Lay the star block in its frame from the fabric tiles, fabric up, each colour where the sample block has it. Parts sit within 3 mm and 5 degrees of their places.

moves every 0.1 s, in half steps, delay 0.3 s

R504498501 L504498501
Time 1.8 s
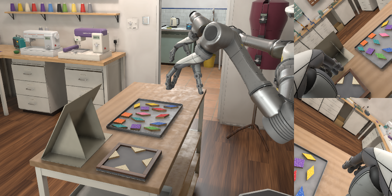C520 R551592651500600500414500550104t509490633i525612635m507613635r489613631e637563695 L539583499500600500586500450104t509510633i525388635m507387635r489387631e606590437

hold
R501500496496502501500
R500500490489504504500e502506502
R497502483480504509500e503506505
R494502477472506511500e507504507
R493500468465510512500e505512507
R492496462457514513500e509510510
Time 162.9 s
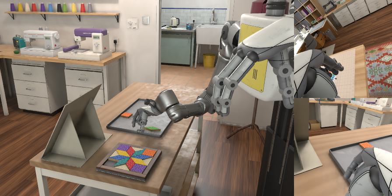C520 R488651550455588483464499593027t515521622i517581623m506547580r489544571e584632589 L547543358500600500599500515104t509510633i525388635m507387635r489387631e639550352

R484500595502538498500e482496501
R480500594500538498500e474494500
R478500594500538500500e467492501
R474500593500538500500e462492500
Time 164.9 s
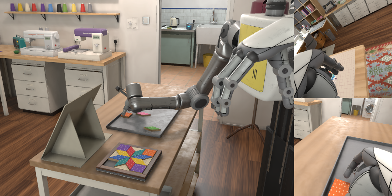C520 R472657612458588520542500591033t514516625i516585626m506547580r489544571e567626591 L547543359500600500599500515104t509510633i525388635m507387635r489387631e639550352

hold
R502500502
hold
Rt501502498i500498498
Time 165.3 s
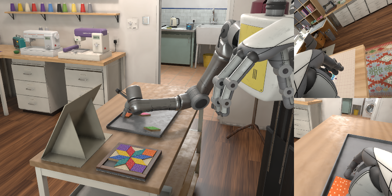C520 R472660613457588520542500591034t514516625i516586626m506547580r489544571e568627591 L547543358500600500599500515104t509510633i525388635m507387635r489387631e639550352

Rt501505498i500495498
Ri500495498
Ri500495499
Rt500499500i500501500
Rt499500502i500497499m500500499
R502498502t500503501i501495498m500500496r500500497
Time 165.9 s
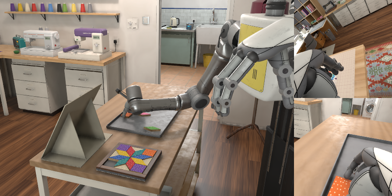C520 R472660613457588520542500591027t515520623i517581624m506547580r489544571e568627591 L547543358500600500599500515104t509510633i525388635m507387635r489387631e639550352

R502488502t500504500i501494499e497496508
R502476498t500504499m500500497r500500497e496496510
R507466485500492502500t500503498m500500497r500500497
R514462468500482500500i500496499m500500497r500500497
R520470443500472500500t500504498m500500497r500500497
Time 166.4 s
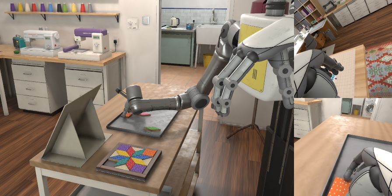C520 R472659613458588520542500591025t515521624i517578623m506547577r489544569e568626592 L547543358500600500599500515104t509510633i525388635m507387635r489387631e639550352

R523480423500466500500t501505498i501494499m500500497r500501497
R525490411500464500500m500500497e535510498
R524496407500464500500m500501497r500501498e531508499
R518500404500462500500e525508494
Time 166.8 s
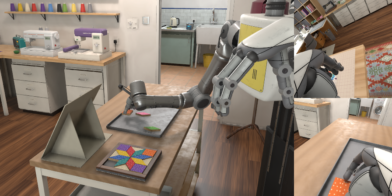C520 R474652605455588514530500595025t515521623i517578623m506547573r489544565e572628593 L547543359500600500599500515104t509510633i525388635m507387635r489387631e639550352

R515502401498462500500e520508491
R511500400498462500500e512506492
R509500402498462500500e506504491
R505500401498462500500e500502490
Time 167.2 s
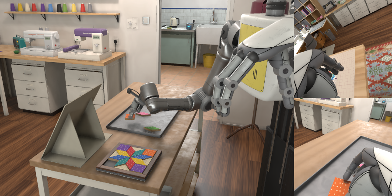C520 R479650584453588502504499600026t515520622i517577624m506548570r489545562e578630592 L547543358500600500599500515104t509510633i525388635m507387635r489387631e639550352

R501500401498462500500e492502488
R496500402500462500500e484502487
R493500399498460500500e478500484
R489498401498460500500e474498483
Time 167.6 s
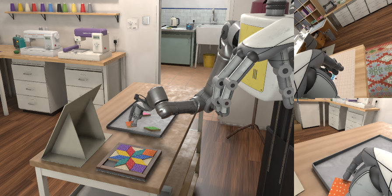C520 R481650562454588489476499597026t515520622i517577624m506548570r489545562e580630590 L547543358500600500599500515104t509510633i525388635m507387635r489387631e639550352

R485498400498462502500e467494482
R482500402498462502500e461492481
R478498403498462500500e457492478
R474498404498462500500e451488475
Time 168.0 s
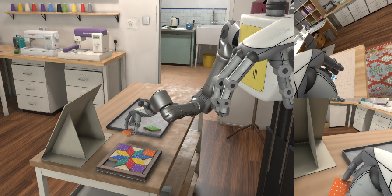C520 R480651539460589477449499586026t515520622i517577624m506548570r489545562e575631586 L547543358500600500599500515104t509510633i525388635m507387635r489387631e639550352

R469500406498462500500e447486475
R466500405498460500500e446482473
R465500409498462500500e446480473
R467500421498466502500e447478475
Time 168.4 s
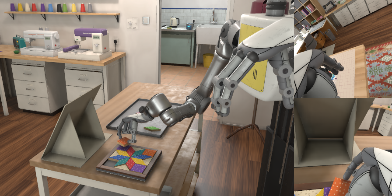C520 R476651517467589467428499569026t515520622i517577624m506548570r489545562e566629581 L547543358500600500599500515104t509510633i525388635m507387635r489387631e639550352

R469502434498470502500
R474504449498478500500
R482508464498484500500
R491504482
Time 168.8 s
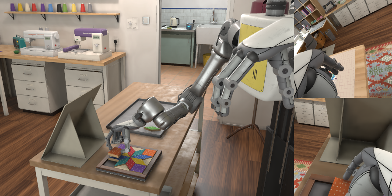C520 R469651497478589459412499547026t515520622i517577624m506548570r489545562e555625575 L547543358500600500599500515104t509510633i525388635m507387635r489387631e639550352

R496498497498496502500
hold
R501500504500500500500
hold
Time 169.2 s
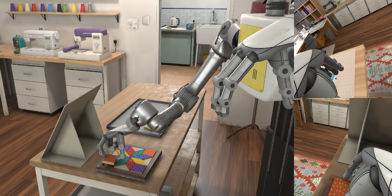C520 R465653488483588456406500535026t515520622i517577624m506548570r489545562e550622572 L547543358500600500599500515104t509510633i525388635m507387635r489387631e639550352

hold
hold
R500498502496504501500
R498500502494506501500
